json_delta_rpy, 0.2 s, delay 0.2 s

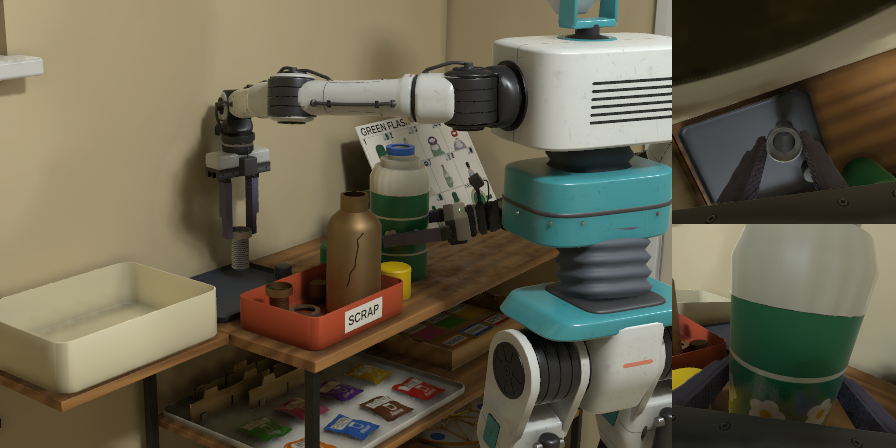R 470 174 93, 44 88 -18, 89 -45 0, 123. L 556 474 108, 0 0 -100, 30 -95 0, 48. Base. Camera -1477 1136 725, 88 -38 -27, -40 -92 0

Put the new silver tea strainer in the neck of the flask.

{"right": {"grip": 0.88}, "left": {"position": {"x": -10.9, "y": -35.3, "z": 41.3}, "rotation": {"roll": -0.1, "pitch": 0.3, "yaw": -3.9}, "grip": 0.30}}
